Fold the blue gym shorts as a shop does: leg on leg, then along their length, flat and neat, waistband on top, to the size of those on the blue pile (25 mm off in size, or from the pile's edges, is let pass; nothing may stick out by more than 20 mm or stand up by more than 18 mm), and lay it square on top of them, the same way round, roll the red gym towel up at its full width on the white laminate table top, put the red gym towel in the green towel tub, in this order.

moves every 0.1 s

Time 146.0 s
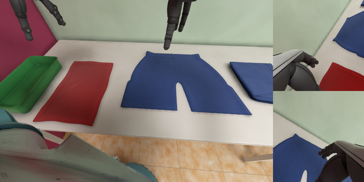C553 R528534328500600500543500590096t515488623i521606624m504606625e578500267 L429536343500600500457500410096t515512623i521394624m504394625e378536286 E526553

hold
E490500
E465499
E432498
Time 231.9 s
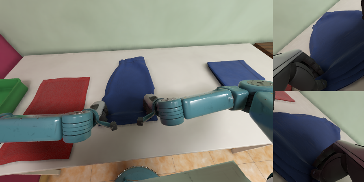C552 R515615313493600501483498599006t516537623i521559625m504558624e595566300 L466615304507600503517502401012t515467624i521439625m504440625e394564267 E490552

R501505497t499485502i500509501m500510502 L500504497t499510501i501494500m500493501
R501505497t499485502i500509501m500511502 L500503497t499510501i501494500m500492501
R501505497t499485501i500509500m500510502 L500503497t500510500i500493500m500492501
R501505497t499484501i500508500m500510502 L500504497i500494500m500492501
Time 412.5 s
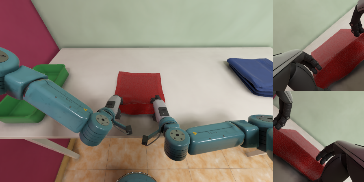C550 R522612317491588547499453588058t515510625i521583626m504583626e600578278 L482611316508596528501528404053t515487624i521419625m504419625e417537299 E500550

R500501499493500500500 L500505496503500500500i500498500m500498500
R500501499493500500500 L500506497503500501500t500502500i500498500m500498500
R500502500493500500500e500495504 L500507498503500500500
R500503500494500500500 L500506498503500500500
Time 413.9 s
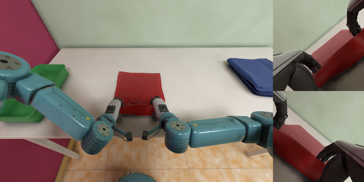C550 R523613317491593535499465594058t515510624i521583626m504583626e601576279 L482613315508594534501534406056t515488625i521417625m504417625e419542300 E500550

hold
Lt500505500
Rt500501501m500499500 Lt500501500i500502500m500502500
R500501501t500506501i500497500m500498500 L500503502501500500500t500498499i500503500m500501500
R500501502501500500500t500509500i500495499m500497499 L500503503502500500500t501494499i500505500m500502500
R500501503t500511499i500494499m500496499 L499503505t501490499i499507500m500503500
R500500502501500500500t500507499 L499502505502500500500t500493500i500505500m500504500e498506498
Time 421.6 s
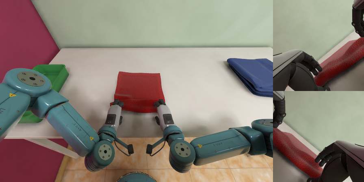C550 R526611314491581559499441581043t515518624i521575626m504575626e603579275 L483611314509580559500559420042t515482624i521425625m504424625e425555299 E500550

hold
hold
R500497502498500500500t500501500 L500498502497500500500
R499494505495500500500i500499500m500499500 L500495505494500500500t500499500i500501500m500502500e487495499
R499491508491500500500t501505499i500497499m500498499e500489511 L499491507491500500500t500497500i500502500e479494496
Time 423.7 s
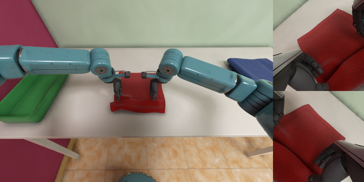C550 R522605333492592462500538593029t515525625i521569626m504569625e591559294 L480605333509592462501462408027t515474624i521432625m504431625e411534297 E500550

R499511503484500500500 L499511503482500500500
R499511503484500500500 L499512503483500500500
R499510502485501500500 L500511502484500500500
R500508499489500500500 L500508498488500500500
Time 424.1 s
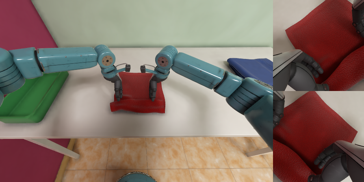C550 R522609334492581442500559581029t515525625i521569626m504568625e584560297 L479609333509579440501439421029t515475624i521432626m504432625e418539300 E500550

R500505495493500500500 L500505494492500500500
R500502489 L500503490496500500500e500499500
R500501486499500500500 L500502487
R501501487 L500501488
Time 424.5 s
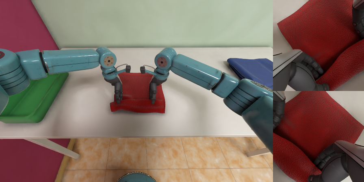C550 R522611330492577437500564577029t515525625i521569626m504568625e584561296 L480610329509574434501433425029t515475624i521432626m504432625e418540300 E500550

R500501490 L499501491
R500500495 L500500495
hold
hold
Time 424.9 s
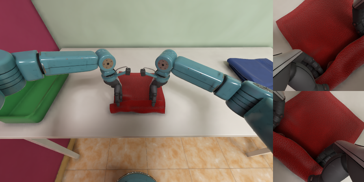C550 R522611327492577436500564577029t515525625i521569626m504568625e586562295 L480610327509574434501434425029t515475624i521432626m504432625e417540299 E500550

hold
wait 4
R500501500499500500500t500502500i500498500 L500501500i500502500m500501500
Rt500506499i500496499m500498500 L500502501t500496500i500505499m500502499
R500502500499500500500t500505500i500495500m500495500 L499503501t500499501i500504500m500503500
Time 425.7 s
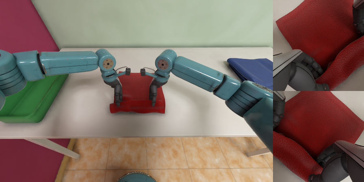C550 R522611327492576436500565576023t515528624i521566625m504567625e585562296 L480611327509574434501434425025t515474624i521435625m504433625e417540299 E500550

R500502500t500503499i500498499m500499499 Lt500496501i500505500m500505500
R500502500499500500500t500500501i500499500m500498500 L500502500499500500500t500496500
R500502501t500503500i500496500m500496500 L500502501t500494500i500505500m500505500
R500502501499500500500i500497501m500496501 L500502501t500495500i500506500m500505500
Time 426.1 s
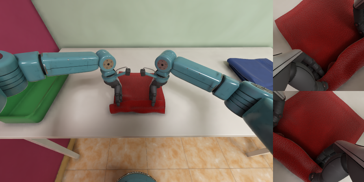C550 R522612327492575435500565576017t515531624i521562625m504563625e585562296 L479612327509574433501433426015t516469625i521440626m504439625e417540299 E500550

R500502500t500505500i500496500m500495500 L500502500t500495500i500506500m500505500
Rt500504500i500495500m500495500 Lt500495500i500507500m500505500
R500501500t500504500i500495500m500495500 L500501500t499495500i500507500m500505500
Rt500505500i500495500m500495500 Lt499495500i500507499m500505500
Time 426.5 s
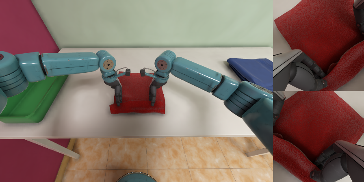C550 R522612327492575434500566575007t516536624i521557626m504557626e584562296 L479612327509574433501433426004t515465625i522447626m504445626e417541299 E500550

Ri500494500m500495500 Lt500494500i500507498m500506500
Rt500505500i500494500m500494500 Lt500492499m500506500
Rt500506499i500493499m500494499 Lt500496499i499504499m500507499
Rt500505499i500492498m500493499 Lt500490497i499506498m501503498
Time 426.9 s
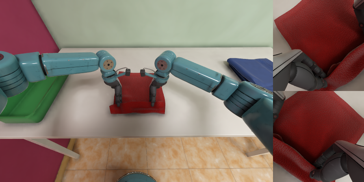C550 R522612327492575434500566575003t516535626i521553626m504553626e584562296 L479612327509574433501433426002t515465626i522448626m503449627e417541299 E500550

Ri500495499m500497499 Lt501485495i498510496m501504497
Rt500512497i500492498m501496498 Lt502479493i498512495m501505496
Rt500518495i499490496m501495497 Li498512495
Rt501520493i499488495m501494496 Lm500505497
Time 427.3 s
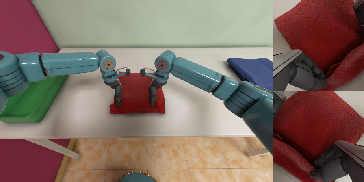C550 R522612327492575434500566575001t516536626i522553626m504553626e584562296 L479612327509574433501433426001t514465626i521449626m504449625e417541299 E500550

hold
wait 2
R500499499m500494497 L500499499
R501498498 L501498499501500500500
R501497497501500500500 L501497498
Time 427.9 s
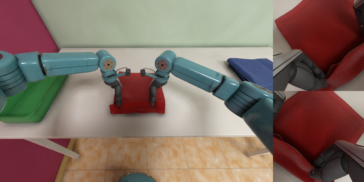C550 R522612327492575435500566575001t517536626i523552626m504552626e585562296 L480612327509574434501433425001t514465626i521449626m504449625e417541299 E500550

R501496496e505496500 L501496496501500500500
R501496495501500500500 L501496495502500500500
R502495495501500500500 L502495495
R502495494501500500500 L502495495502500499500
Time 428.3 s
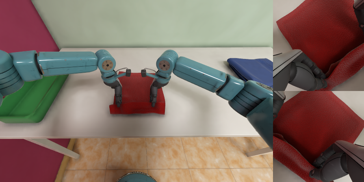C550 R523610325492576436500564577001t517536625i523552626m504552626e587561295 L480610325509576435501435424001t514465626i521449626m504449625e416539299 E500550

R502495494501500500500 L502495495502500499500
R502496494501500500500 L502496495502500500500
R503497494501500500500 L502496495502500500500
R503497494502500500500 L502497494
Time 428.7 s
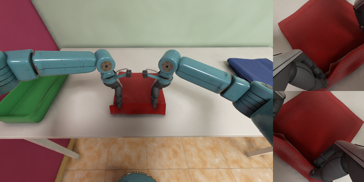C550 R524608322492578437500563578001t517536625i523552626m504552626e590561294 L481608323510578438500438422001t514465626i521449626m504449625e414538298 E500550

R502497493 L502497494502500500500
R502497493501500500500 L502497494
R503497493501500500500 L502497493502500500500
R504497492502500500500 L503497493
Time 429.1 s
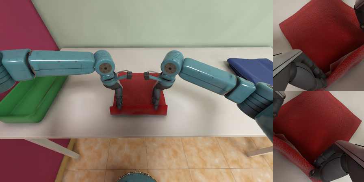C550 R525607319492579439500561579001t517536625i523552626m504552626e592561293 L482607320510579440500440420001t514465626i521449626m504449625e413537298 E500550

R504497491 L504497492501500500500
R504498491501500500500 L504498492502500500500
R503498491501500500500 L503498493
R503498491502500500500 L502498493501500500500
